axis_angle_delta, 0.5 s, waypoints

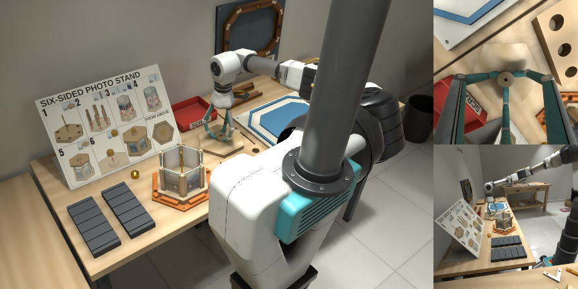R 638 -412 29, 0 0 -100, -46 89 0, 35, tips 0 -24 199, 21 12 199, -20 12 199. Camera -220 324 937, 59 -49 -64, -62 -78 3

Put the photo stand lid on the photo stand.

position: -0.2 0.5 7.5; gripper: 2.0; thumb: 0.0 1.0 -0.3; index: -1.4 -0.9 -0.5; middle: 1.4 -0.8 -0.5
